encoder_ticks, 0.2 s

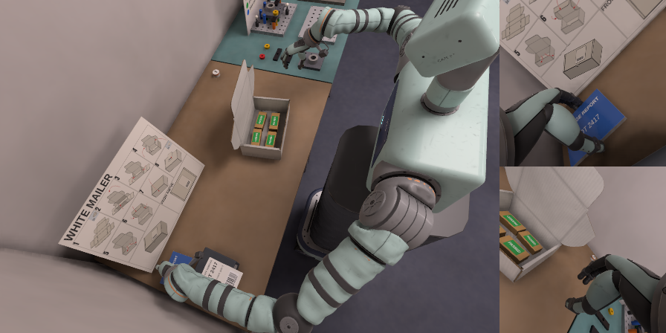R joints 12 66 -4 132 79 -91 62, 410 -305 161, 5 1 -100, 98 17 5, 37, tips 13 14 104, 18 64 106, 3 64 105. L joints 28 59 -21 66 77 -54 16, 545 509 12, 0 0 -100, -100 -6 0, 69, tips 13 -1 105, 17 -82 105, 3 -83 105. Torso joints 306. Base. Camera 198 448 896, 26 -37 -89, -92 -37 -12
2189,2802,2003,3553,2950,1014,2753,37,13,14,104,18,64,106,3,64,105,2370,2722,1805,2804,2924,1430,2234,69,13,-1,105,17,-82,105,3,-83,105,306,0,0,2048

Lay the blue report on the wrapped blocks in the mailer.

2189,2802,2003,3553,2951,1014,2753,37,13,14,104,18,63,106,3,65,105,2371,2728,1806,2813,2929,1421,2243,54,14,-24,103,17,-68,107,3,-76,105,306,0,0,2048
